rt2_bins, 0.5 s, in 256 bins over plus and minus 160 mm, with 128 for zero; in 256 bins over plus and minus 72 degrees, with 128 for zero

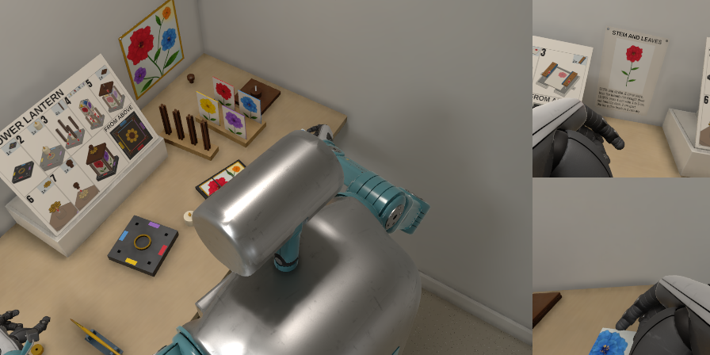R 498 -548 49, 79 8 -61, 10 -99 0, 28, tips 15 17 124, 15 75 126, 6 44 71. L 461 371 204, 44 -65 -61, -83 -56 0, 39, tips 15 -10 125, 15 -83 126, 6 -44 74. Base. Camera -221 281 1279, 44 -41 -80, -69 -72 -2

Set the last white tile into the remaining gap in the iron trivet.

0 132 188 148 128 129 187 221 128 128 128 128 127 128 128 128 124 128 128 128 128 128 128 151 128 128 128 128 128 128 128 128 128 128 128 128
